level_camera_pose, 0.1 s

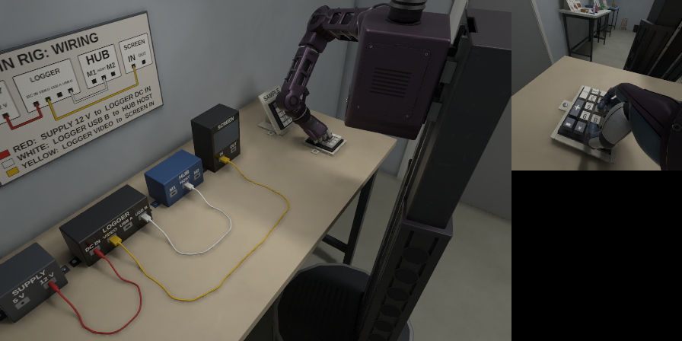R 230 699 1064, 25 84 48, 76 13 -63, 15, tips 14 20 91, 15 59 89, 5 36 62, -8 33 55, -18 33 50. Base. Camera 730, 0 63 78, 100 0 0
R558675516525584548576513437015t500500500i500500500m500500500r500500500l500500500 B500500500

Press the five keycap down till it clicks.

R558677517524584548576514437016t500499500i499501502r500500499l500500499
